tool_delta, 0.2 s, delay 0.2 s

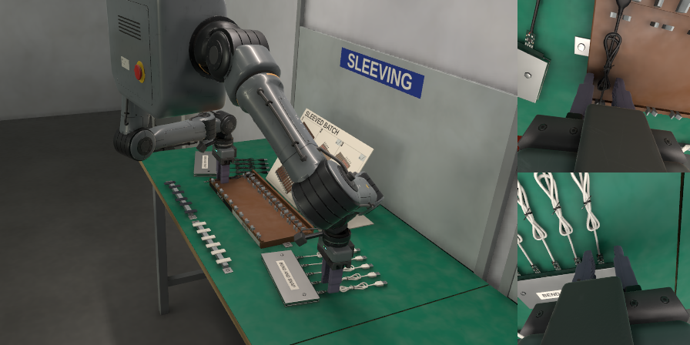R 211 770 1049, 0 100 0, 28 0 -96, 30. L -98 774 1655, -1 100 0, 42 0 -91, 30. Base. Camera 809, 2 41 91, 100 -4 0

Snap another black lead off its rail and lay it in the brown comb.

R500500500 L502496484500500500500 B500500500
